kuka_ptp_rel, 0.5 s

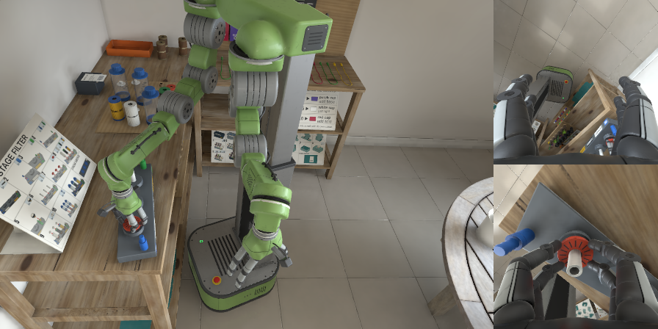R joints -42 13 53 25 36 -111 139, 462 144 75, 0 0 -100, 49 -87 0, 39, tips 19 -28 146, 18 27 146, -18 26 146, -18 -27 146. L joints 73 -43 96 65 106 164 -135, 180 512 221, 0 0 -100, 98 20 0, 126, tips 18 74 147, 18 -74 147, -18 -74 147, -18 74 147. Torso joints 831. Base. Camera 431 861 965, -35 -65 -68, -91 41 8

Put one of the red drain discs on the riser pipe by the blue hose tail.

R: PTP_REL {A1 0.02, A2 0.40, A3 -1.18, A4 -0.14, A5 -0.65, A6 1.30, A7 -0.68}
R: GRIP(24.1)
R: SET_ring({ring_x 0.0, ring_y 0.9, ring_z 0.0})
